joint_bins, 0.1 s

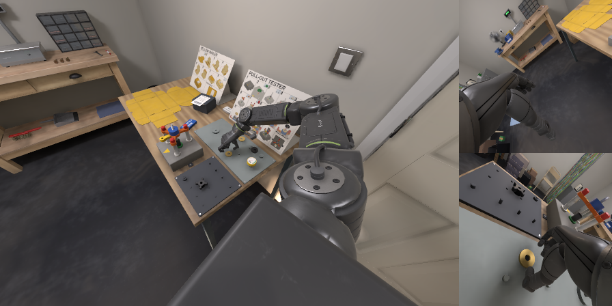R joints 66 77 -95 77 135 -48 -87, 454 -441 21, 1 0 -100, 50 87 0, 30, tips 13 10 91, 13 68 91, 5 37 63, -8 34 55, -18 33 50. L joints 136 54 -119 118 84 -68 64, 502 201 342, 0 0 -100, -100 0 0, 81, tips 13 10 103, 18 -89 104, 3 -90 105, -11 -90 102, -24 -88 86. Torso joints 734. Base. Head -48 49. Camera 106 -59 594, 44 -49 -75, -74 -67 0

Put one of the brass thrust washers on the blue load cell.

126 127 128 126 130 129 126 94 128 128 128 128 128 128 128 128 128 128 128 128 128 128 128 128 128 128 128 128 128 128 255 128 128 128 128 128 128 128 128 128 128 128 128 128 128 128 128 128 128 128 128 128
